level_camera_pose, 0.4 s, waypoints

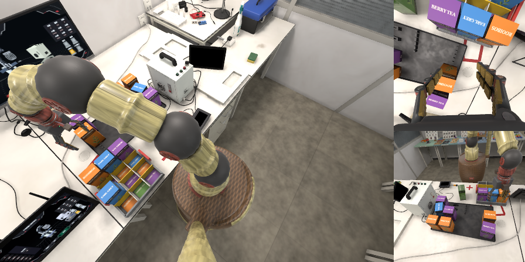R -582 721 320, 0 100 -1, -31 -1 -95, 91. Base. Camera 955, 1 89 45, 100 -1 0
R355680330500600499469499405091 B500500500

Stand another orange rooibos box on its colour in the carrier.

R342683349500600500439500421091
